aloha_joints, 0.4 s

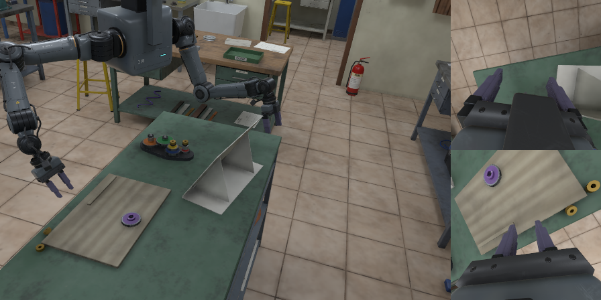R joints 85 112 -115 96 -39 18 -101, 287 -633 122, 43 22 -88, 1 -97 -24, 39. L joints 24 0 11 92 -8 -96 -3, 608 310 151, 34 0 -94, 0 -100 0, 94. Torso joints 537. Base. Camera 1355 -1163 1031, -48 69 -54, 79 61 8
[0.411, 0.000, 0.191, 1.609, -0.139, -1.671, -0.050, 1.00, 1.490, 1.951, -2.000, 1.669, -0.686, 0.322, -1.759, 0.41, 0.537, 0.000, 0.000, 0.000]

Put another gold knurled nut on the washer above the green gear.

[0.411, 0.000, 0.191, 1.610, -0.140, -1.673, -0.050, 1.00, 1.400, 1.789, -2.091, 1.213, -0.484, 0.708, -2.225, 0.41, 0.536, 0.000, 0.000, 0.000]
